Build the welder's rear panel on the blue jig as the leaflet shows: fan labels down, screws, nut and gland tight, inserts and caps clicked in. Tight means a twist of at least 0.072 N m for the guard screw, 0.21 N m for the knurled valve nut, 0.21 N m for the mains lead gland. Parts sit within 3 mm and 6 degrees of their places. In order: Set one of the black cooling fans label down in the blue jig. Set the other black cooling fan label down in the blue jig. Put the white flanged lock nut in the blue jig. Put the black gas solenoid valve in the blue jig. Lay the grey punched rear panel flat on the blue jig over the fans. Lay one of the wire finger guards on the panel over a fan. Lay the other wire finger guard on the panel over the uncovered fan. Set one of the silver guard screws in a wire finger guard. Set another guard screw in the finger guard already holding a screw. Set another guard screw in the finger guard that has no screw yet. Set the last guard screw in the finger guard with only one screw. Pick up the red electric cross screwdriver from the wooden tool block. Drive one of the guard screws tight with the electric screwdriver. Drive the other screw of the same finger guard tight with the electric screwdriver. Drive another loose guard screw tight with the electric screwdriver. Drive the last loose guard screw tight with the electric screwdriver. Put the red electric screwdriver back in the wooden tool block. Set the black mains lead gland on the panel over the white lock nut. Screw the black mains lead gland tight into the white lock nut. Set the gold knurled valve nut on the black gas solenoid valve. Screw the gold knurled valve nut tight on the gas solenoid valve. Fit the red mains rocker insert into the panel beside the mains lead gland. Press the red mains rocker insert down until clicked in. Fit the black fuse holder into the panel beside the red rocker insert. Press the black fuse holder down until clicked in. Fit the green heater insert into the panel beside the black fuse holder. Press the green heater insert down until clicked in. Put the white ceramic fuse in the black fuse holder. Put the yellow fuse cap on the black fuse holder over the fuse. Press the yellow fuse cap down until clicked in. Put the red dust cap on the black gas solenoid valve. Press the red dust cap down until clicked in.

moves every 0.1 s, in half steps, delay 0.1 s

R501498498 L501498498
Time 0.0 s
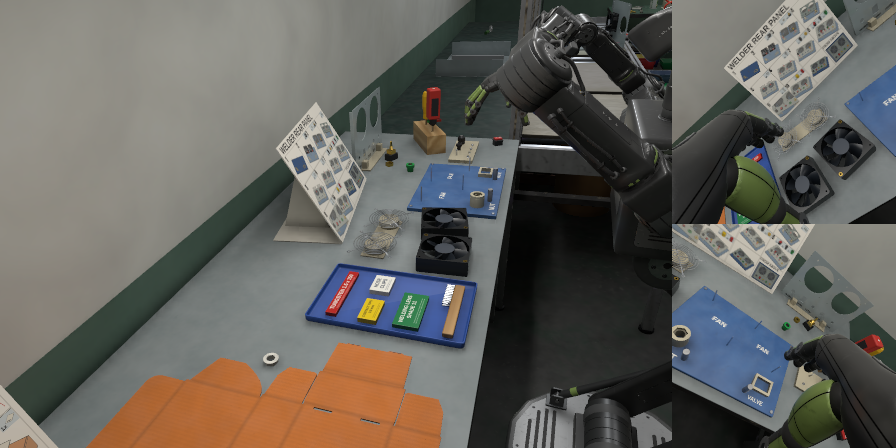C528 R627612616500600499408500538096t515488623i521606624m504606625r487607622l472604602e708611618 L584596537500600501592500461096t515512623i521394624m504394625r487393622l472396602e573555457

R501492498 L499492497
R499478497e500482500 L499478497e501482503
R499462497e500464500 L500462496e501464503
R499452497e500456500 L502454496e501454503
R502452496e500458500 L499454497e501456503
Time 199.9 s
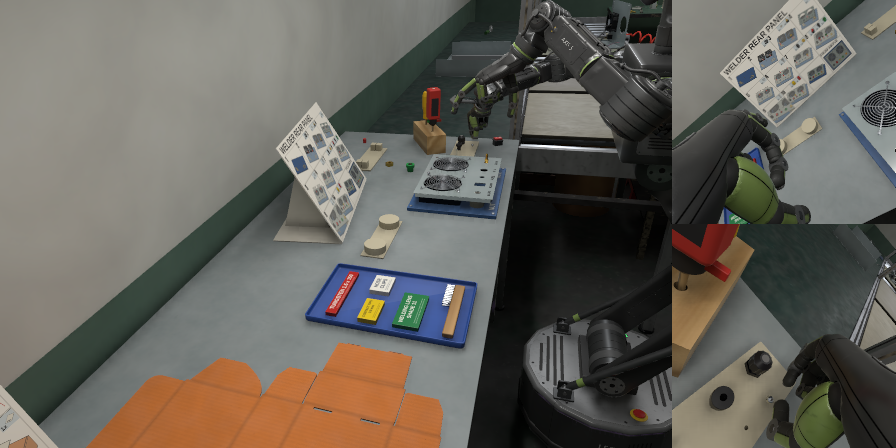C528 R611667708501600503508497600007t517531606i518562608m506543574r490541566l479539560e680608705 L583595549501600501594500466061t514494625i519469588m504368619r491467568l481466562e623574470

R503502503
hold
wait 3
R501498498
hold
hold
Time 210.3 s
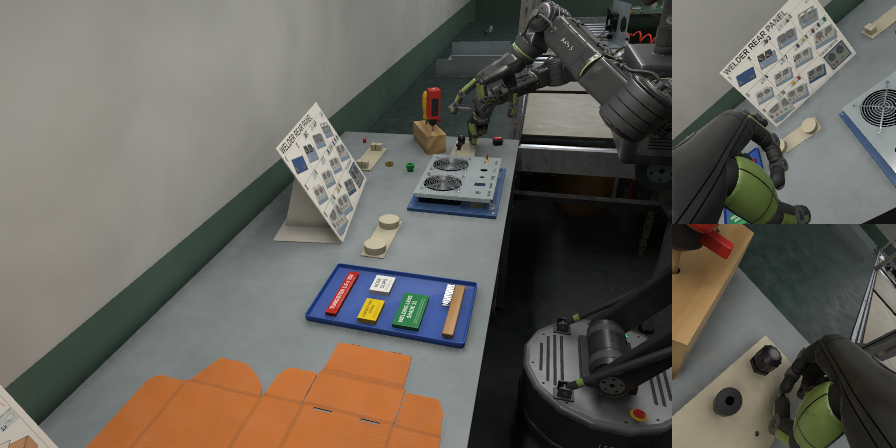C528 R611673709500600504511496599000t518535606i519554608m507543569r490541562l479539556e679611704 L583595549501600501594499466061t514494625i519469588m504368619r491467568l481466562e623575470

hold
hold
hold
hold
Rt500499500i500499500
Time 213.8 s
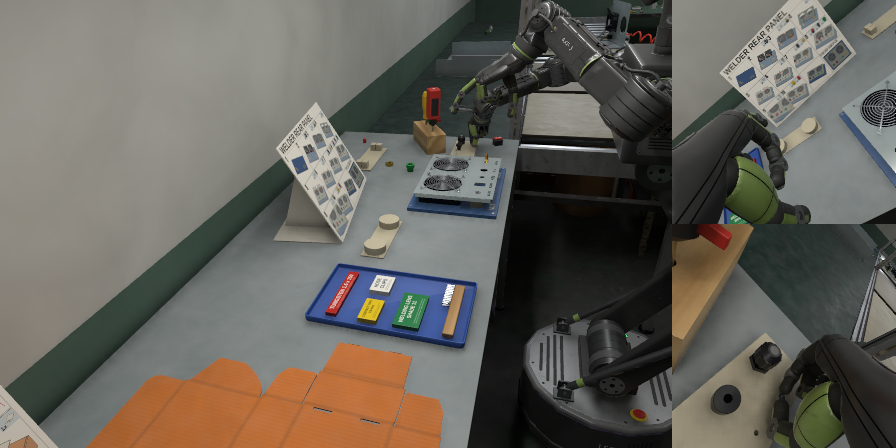C528 R612674709500600504511496599001t518532606i519552608m506543574r491540566l479539560e680612705 L583595549501600501594499466061t514494625i519469588m504368619r491467568l481466562e623575470

Rt500500499i500497499m500500499r500500499l500500499
Rm500500498r499500498l500501498
Rt500501499m500500497r500500497
Rl500501498
Rm500500498r500501498l500500498
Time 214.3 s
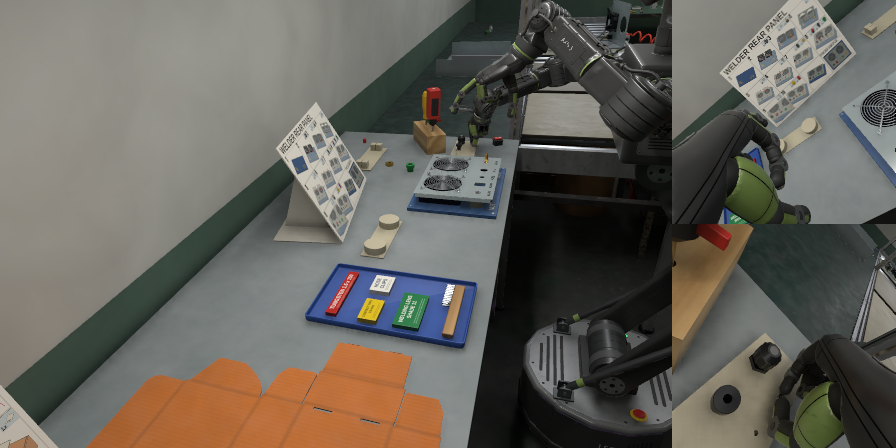C528 R612674709500600504511496599000t518533606i519552608m506544571r490540564l479540558e680612705 L583595549501600501594499466061t514494625i519469588m504368619r491467568l481466562e623575470

hold
R503498499
R503494499
R502492501
R502490501
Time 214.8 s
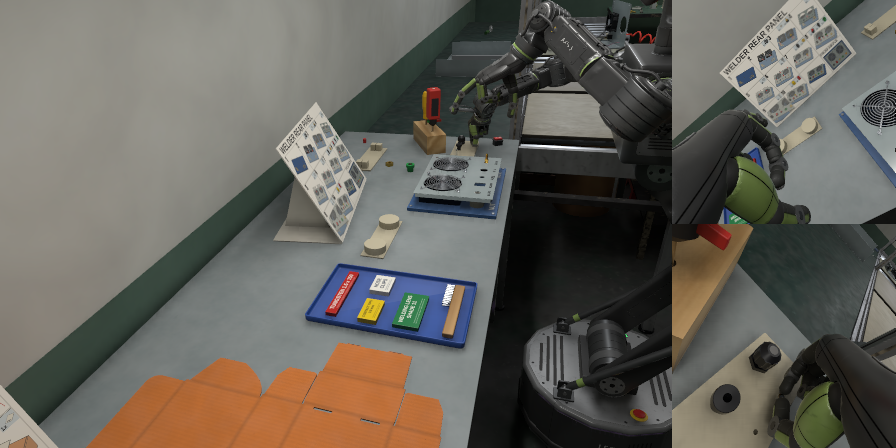C528 R612674709501600504510496599000t518533606i519552608m506544570r490541562l478540556e680612705 L583595549501600501594499466061t514494625i519469588m504368619r491467568l481466562e623575470

R502490501
hold
hold
hold
R503502499
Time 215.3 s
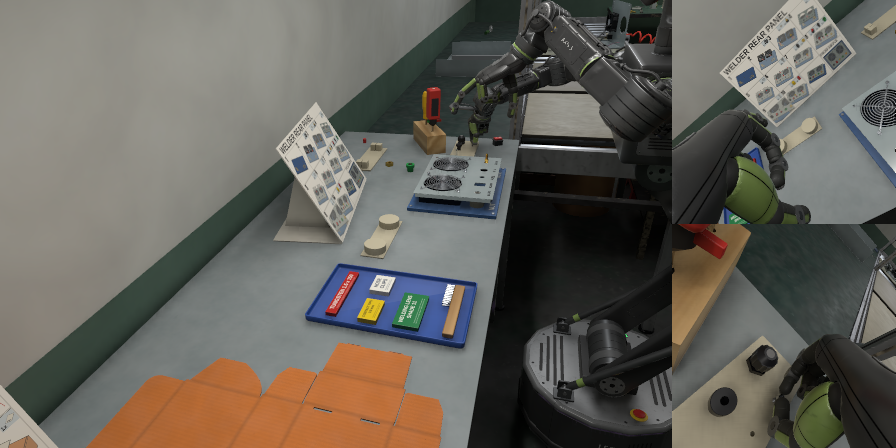C528 R612672709500600504511496599000t518533606i519552608m506544570r490541562l478540556e680611705 L583595549501600501594499466061t514494625i519469588m504368619r491467568l481466562e623575470

R503504499
R501506498
R501504498
hold
hold
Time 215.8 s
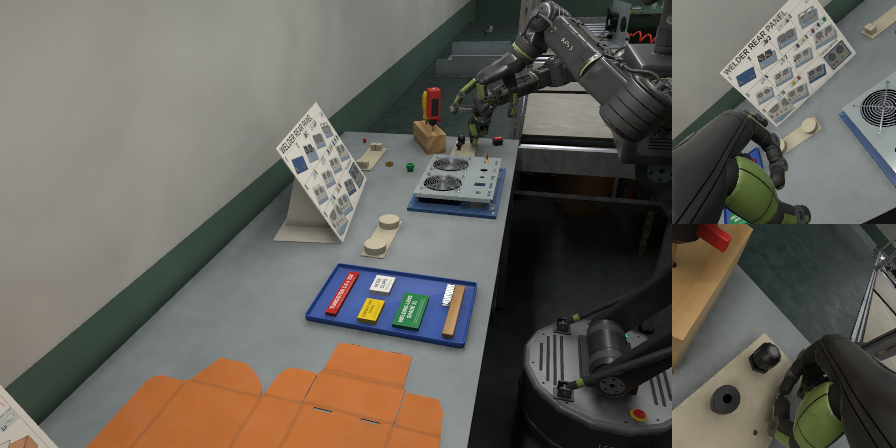C528 R612674709501600504511496599000t518533606i519552608m506544570r490541562l478540556e680612705 L583595549501600501594499466061t514494625i519469588m504368619r491467568l481466562e623575470

hold
Rt500501500i500499500
Rt500500499i500499500
Rt500497500i500502500
Rt500495501i499505499
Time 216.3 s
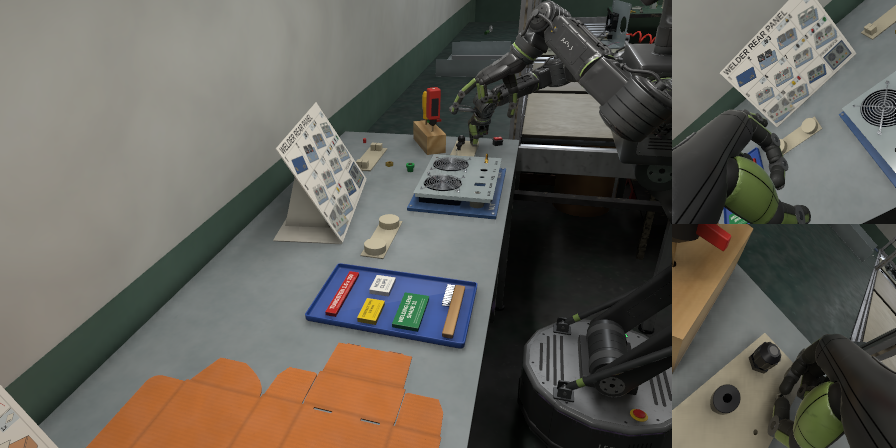C528 R612674709500600504510496599000t518533606i519552608m506544570r490541562l478540556e680612705 L583595549501600501594499466061t514494625i519469588m504368619r491467568l481466562e623575470

Rt500495501i499510500m500500501r500500501l500500501
Rt499500500m500500502r500500502l500500502
Rt500502499r500499503
Rm500500502r500500502l500500502
Rm500500502r500500502
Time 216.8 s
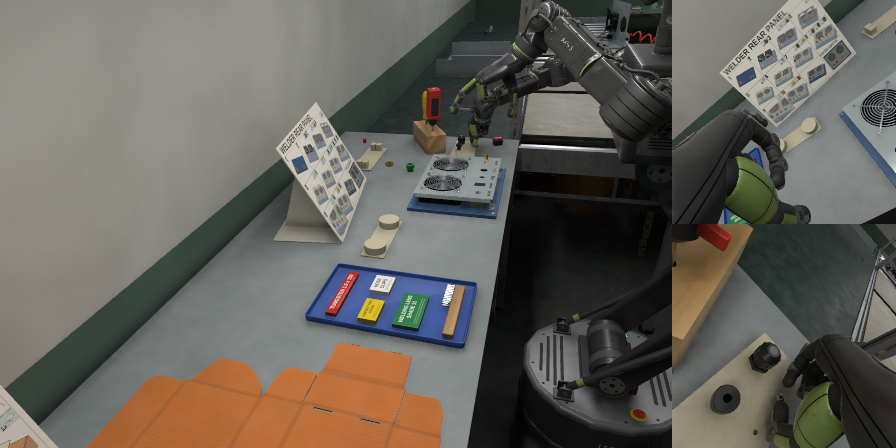C528 R612674709500600504511496599008t517530606i518562608m506544571r490541564l478540558e680612705 L583595549501600501594499466061t514494625i519469588m504368619r491467568l481466562e623575470

Rt500501500m500500502
Rm500500502l501500501
hold
hold
R502500501
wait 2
R501500498
hold
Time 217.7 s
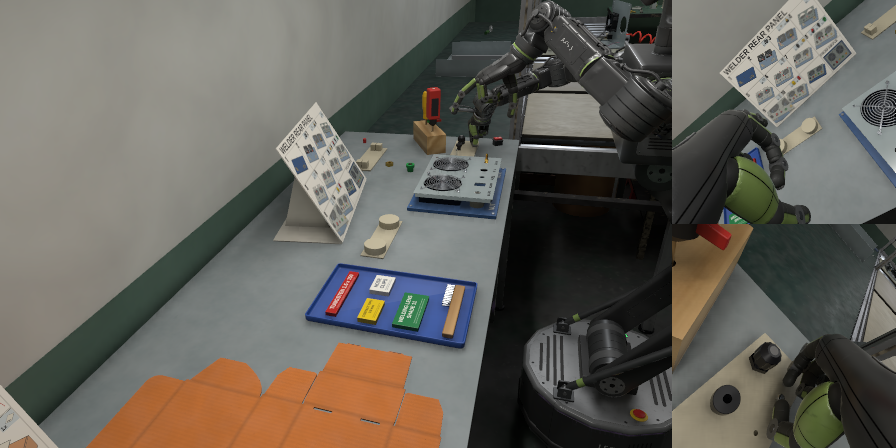C528 R612674709500600504511496599006t517531606i518562608m506543574r490541566l479539559e680612705 L583595549501600501594499466061t514494625i519469588m504368619r491467568l481466562e623575470

hold
hold
R503496499
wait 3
Rt500505500i500495500
hold
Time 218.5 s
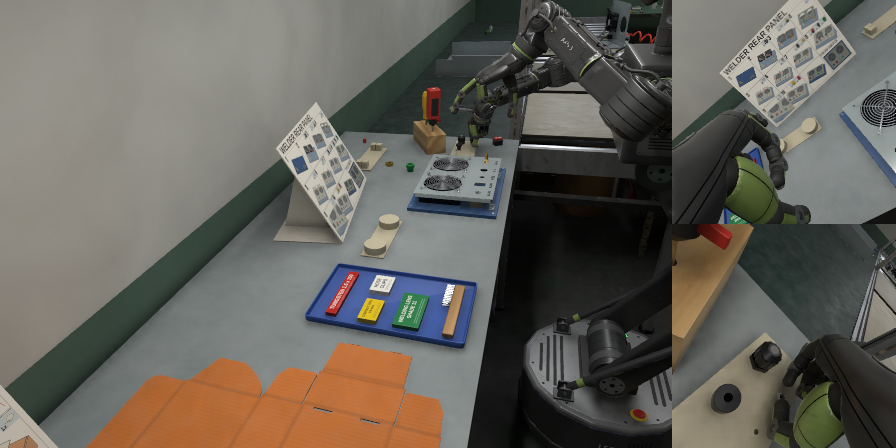C528 R612674709500600504510496599006t517531606i518562608m506543574r490541566l479539559e680612705 L583595549501600501594499466061t514494625i519469588m504368619r491467568l481466562e623575470

Ri500495500
Rt500501500i501494499
Rt500497500
Ri501495500
Rt500500499i500499499
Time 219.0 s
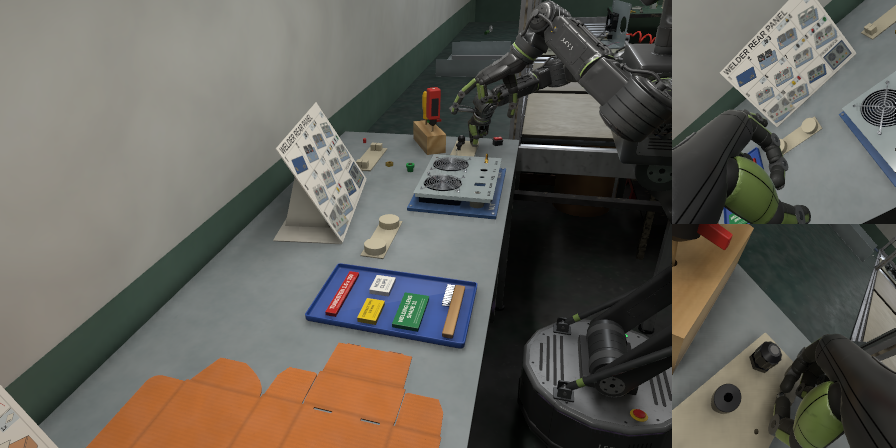C528 R612674709500600505511495599000t517534606i519554608m506543574r490541566l479539559e680612705 L583595549501600501594499466061t514494625i519469588m504368619r491467568l481466562e623575470

Rt500503499i500499499m500500498r500500498l500500498
Rm500500497r500500497
Rm500500497l500500497
Rm500500497r500500498
hold
hold
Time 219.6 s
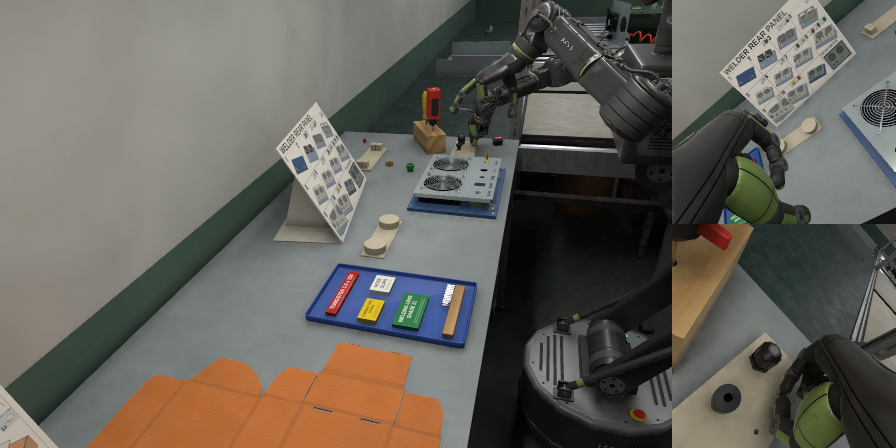C528 R612674709500600504510496599000t517535606i519554607m506544570r490541562l479540556e680612705 L583595549501600501594499466061t514494625i519469588m504368619r491467568l481466562e623575470

R502496501
R502492501
R502490501
R503490499
R503492499
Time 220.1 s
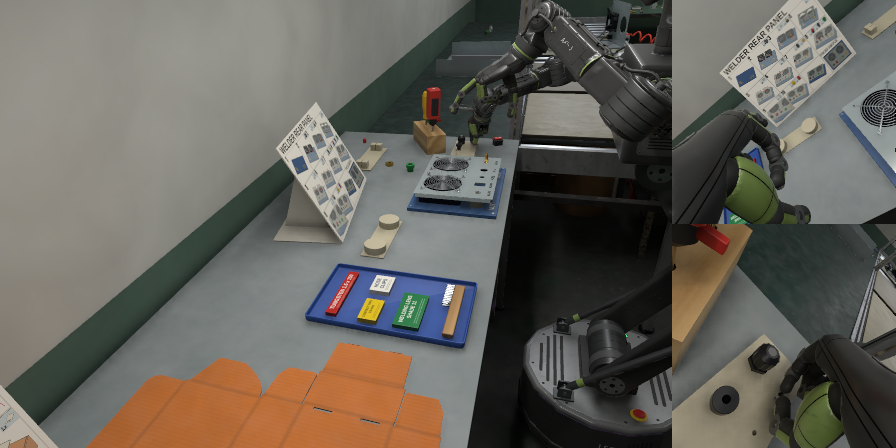C528 R612673709500600504510496599000t517535606i519554608m506544570r490541562l479540556e680611705 L583595549501600501594499466061t514494625i519469588m504368619r491467568l481466562e623575470

hold
hold
R500498500
hold
R501492498
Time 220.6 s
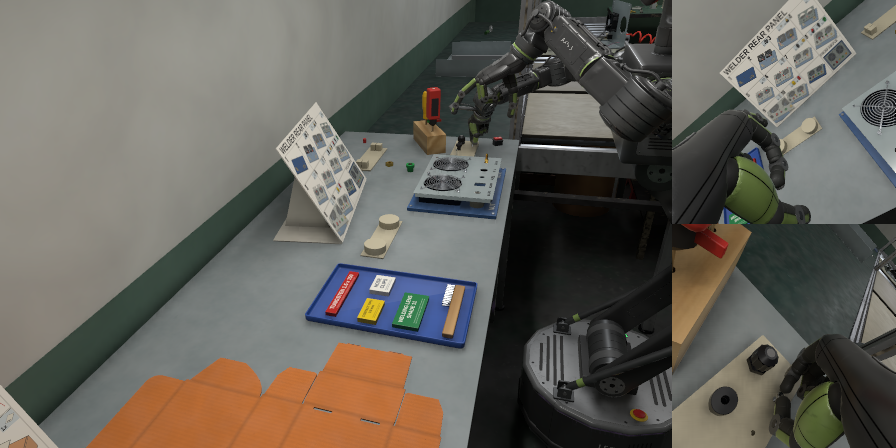C528 R612672709500600504511496599000t517535606i519554608m506544570r490541562l479540556e680611705 L583595549501600501594499466061t514494625i519469588m504368619r491467568l481466562e623575470

R503488499
R502486501
R502484501e499490502
R499474497e493482501
R495464491e489482499
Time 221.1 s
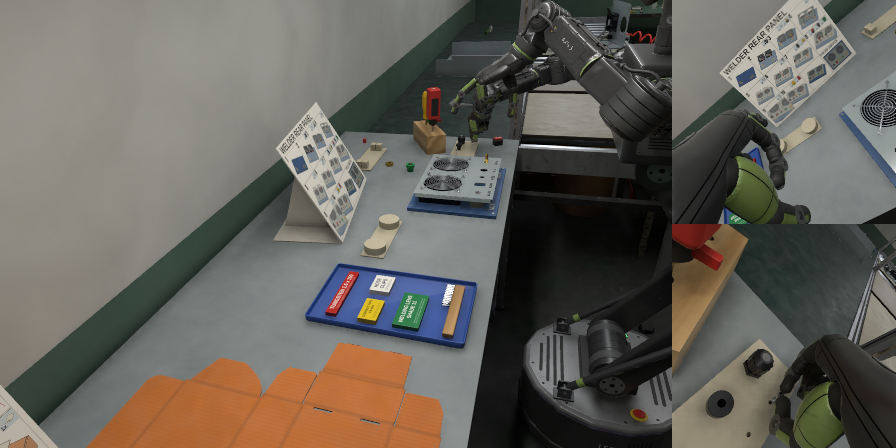C528 R612669709500600504511496599000t517535606i519554607m506544570r490541562l479540556e680610705 L583595549501600501594499466061t514494625i519469588m504368619r491467568l481466562e623575470

R478458470500496500500e476492491
R461458451500492500500e456492482
R446468436501490498500
R438480428501488498500
R436486423500488500500
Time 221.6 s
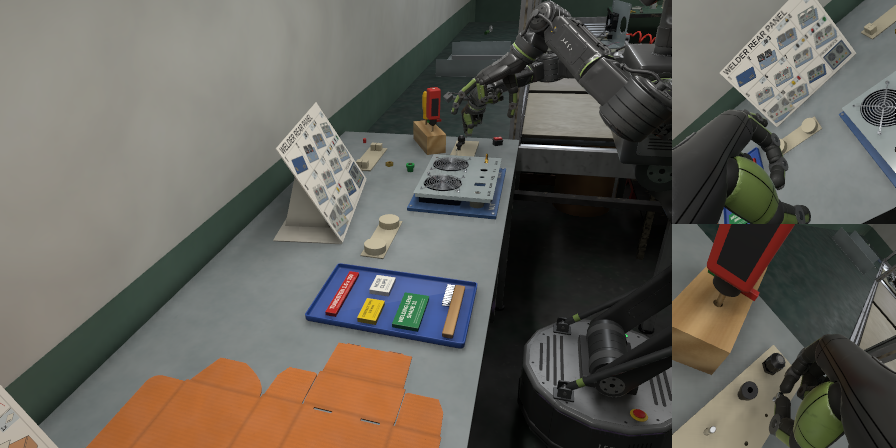C528 R602660698501600505505495600000t517535606i519554607m506544570r490541562l479540556e671607702 L583595549501600500594499466061t514494625i519469588m504368619r491467568l481466562e623575470

R436486424499488502500
R436486424499488502500e432496447
R437488425500488500500e434492443
R437488425500488500500e436496438
R437490425500488500500e443494437
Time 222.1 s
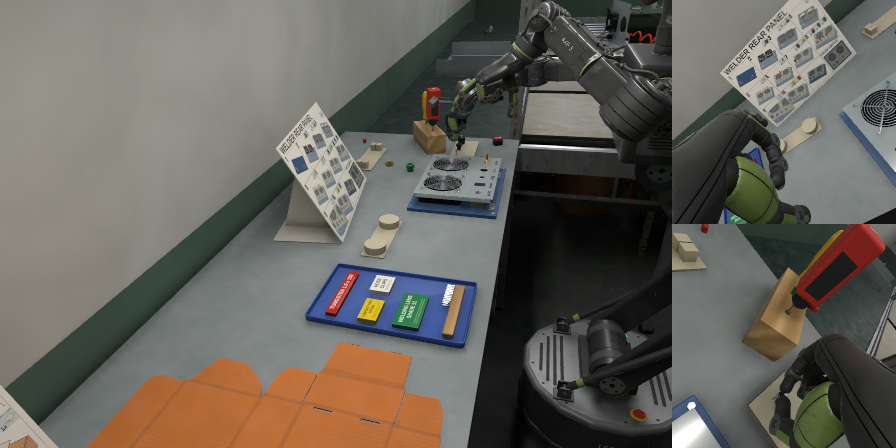C528 R584658677501600504494496600000t517535606i519554607m506544570r490541562l479540556e653606689 L583595549501600501594499466061t514494625i519469588m504368619r491467568l481466562e623574470

R441492431499488502500
R450498440499490502500
R466508458501492503500
R482516476
R495512491
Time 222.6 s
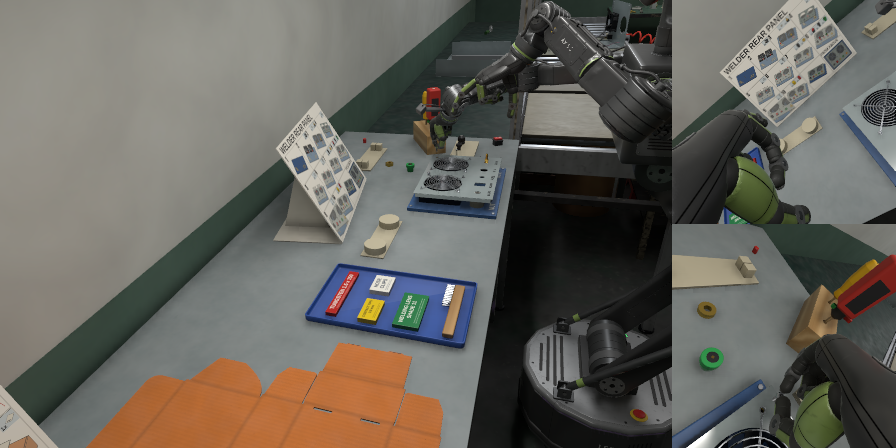C528 R570658662500600505485495599000t517535606i519554607m506544570r490541562l479540556e641606673 L583595548501600501594499466061t514494625i519469588m504368619r491467568l481466562e623575470

R501502498
hold
R502498501
hold
R506502501497500501500
R510506498497500503500
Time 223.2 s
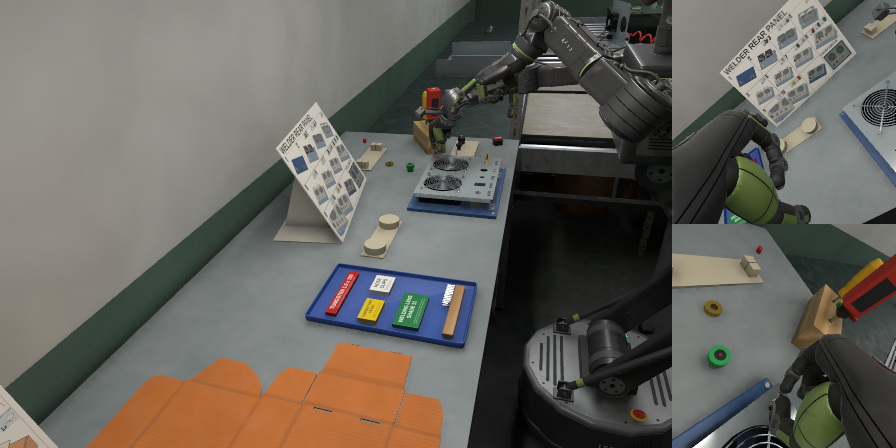C528 R569659661499600505485495599000t517535606i519554607m506544570r490541562l479540556e640607671 L583595548501600501594500466061t514494625i519469588m504368619r491467568l481466562e623575470

R512508499498500505500
R510506498
R507504499499500502500
hold
hold
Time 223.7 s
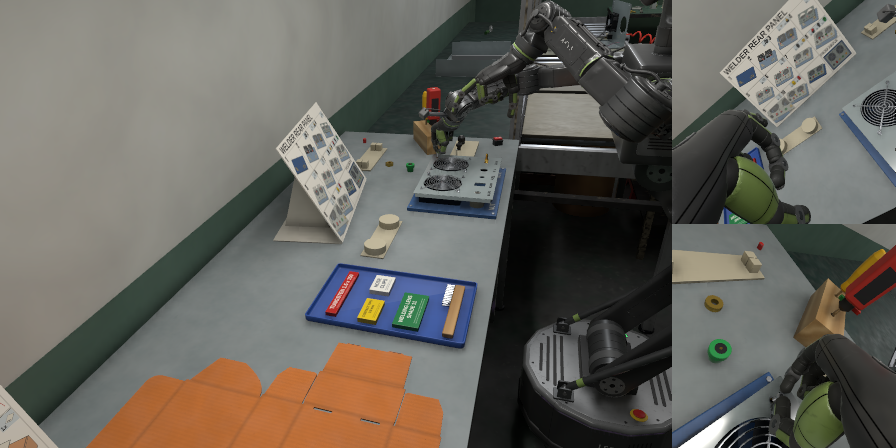C528 R571661660497600503485496599000t517535606i519554607m506544570r490541562l479540556e642609673 L583595548501600501594499466061t514494625i519469588m504368619r491467568l481466562e623575470

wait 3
R503498503
hold
R504498502i500497499r500500499
hold
hold
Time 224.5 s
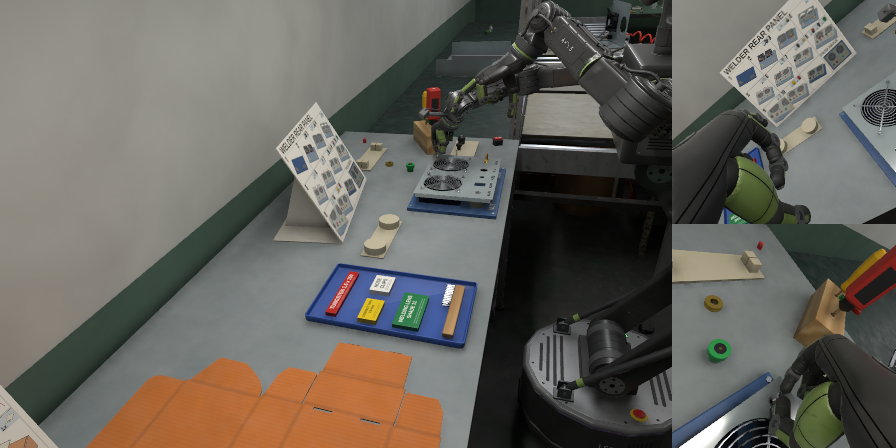C528 R571661661497600503485497599000t517535606i519554608m506544570r490541562l479540556e642609674 L583595548501600501594499466061t514494625i519469588m504368619r491467568l481466562e623575470

R504496502
R504494502501500503500
R502496501
R502500501
hold
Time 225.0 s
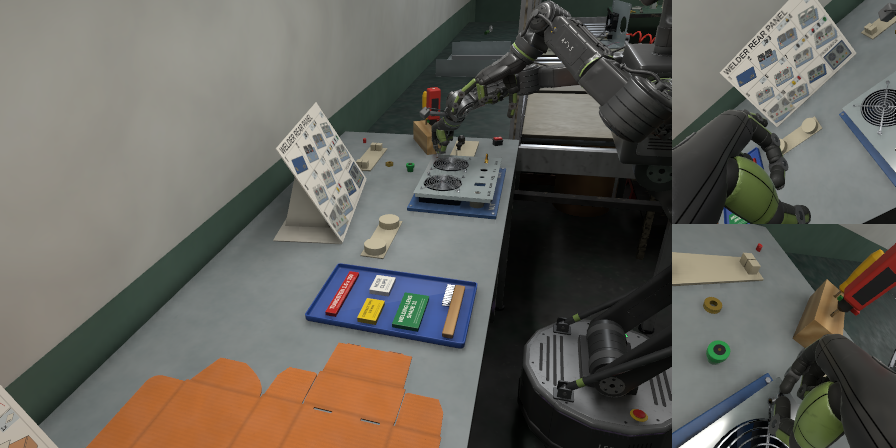C528 R571661661496600503485496599000t517535606i519553608m506543570r490541561l479539556e642609674 L583595548501600501594499466061t514494625i519469588m504368619r491467568l481466562e623575470

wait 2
R503500499
R503504499
R503506499498500499500
R502504501
hold
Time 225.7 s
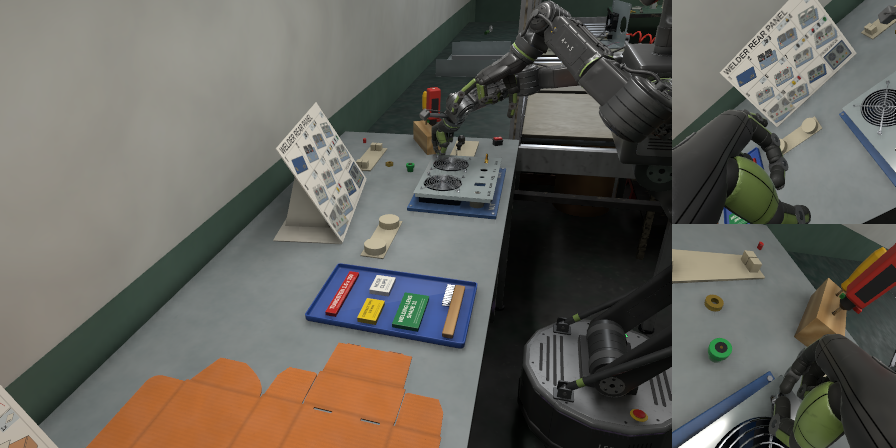C528 R571662660496600503485496599000t517535606i519553608m506543570r490541561l479539556e642610674 L583595548501600501594499466061t514494625i519469588m504368619r491467568l481466562e623575470

hold
R504498502
hold
hold
hold
R503500499
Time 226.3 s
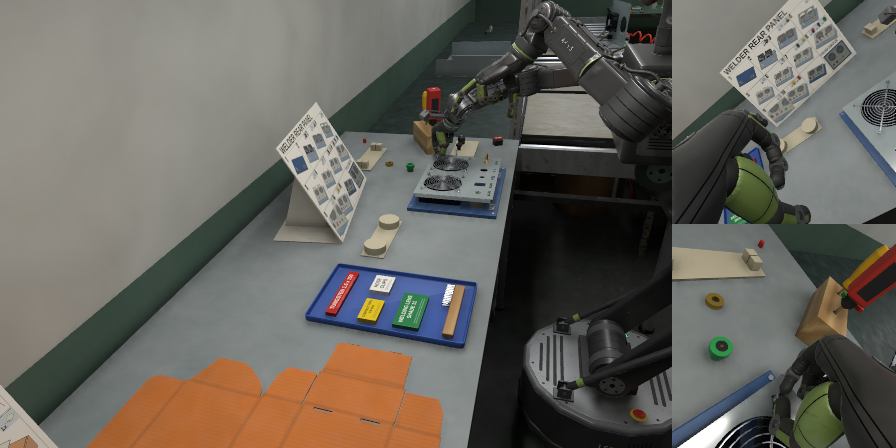C528 R571663660496600503485497599000t517535606i519553608m506543570r490541561l479539556e642610674 L583595548501600501594499466061t514494625i519469588m504368619r491467568l481466562e623575470

R503502499
R503502499
hold
hold
Rt500501500i501498499
Ri500499500
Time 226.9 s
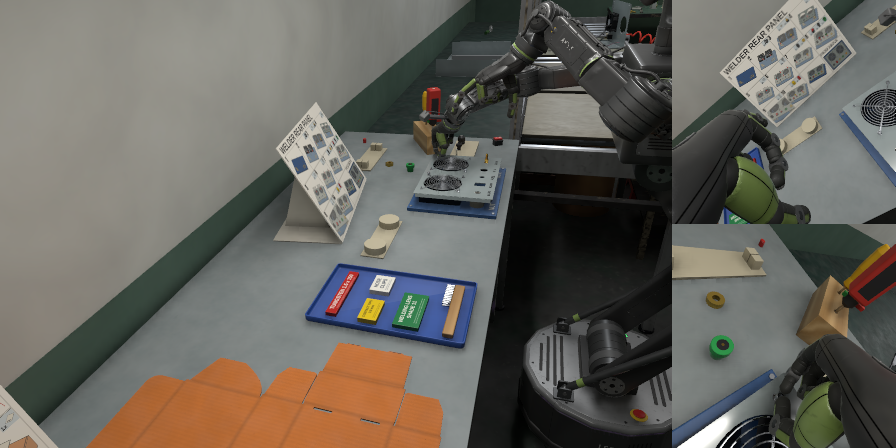C528 R571663660496600503485497599000t517535606i519553608m506543570r490541561l479539556e642610673 L583595548501600501594499466061t514494625i519469588m504368619r491467568l481466562e623575470

Rt500499500i500501500
Rt500496500i499503500
Rt500494501i499506500
Rt500497500i499508500m500500502r500500502l500500502
hold
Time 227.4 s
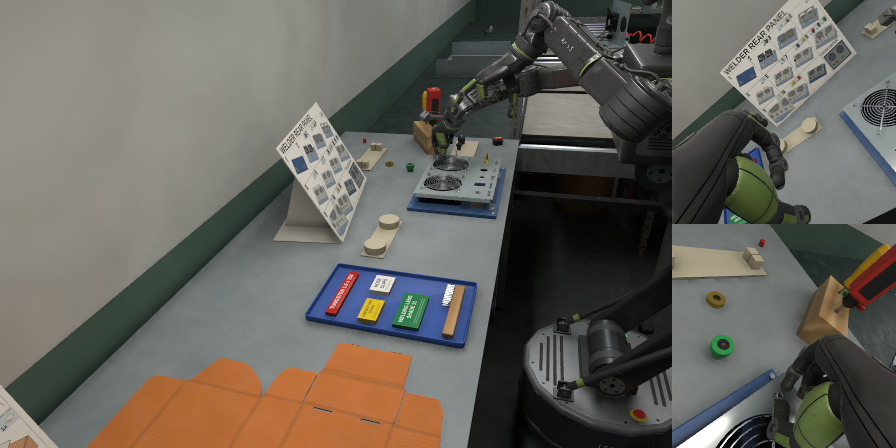C528 R571663660496600503485497599005t517530607i518558608m506543570r490541561l479539556e642610673 L583595548501600501594499466061t514494625i519469588m504368619r491467568l481466562e623575470

Rm500500502
Rt500501500m500500502r500500502l500500502
Rm500500502
Rm500500502r500500502
R504488502
R504476502
R502472501
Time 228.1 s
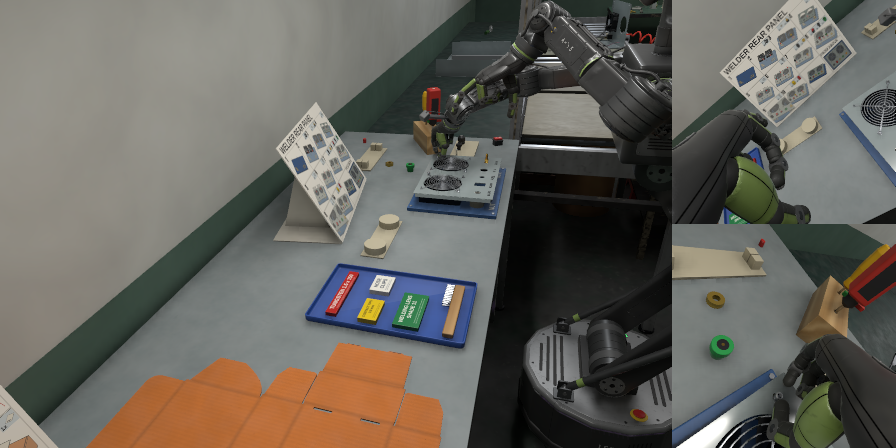C528 R571663660496600503485497599006t517531606i518562608m506543574r490540565l478539559e642610673 L583595548501600501594499466061t514494625i519469588m504368619r491467568l481466562e623575470

R502474501
R504484502
hold
R502498501
R502498501
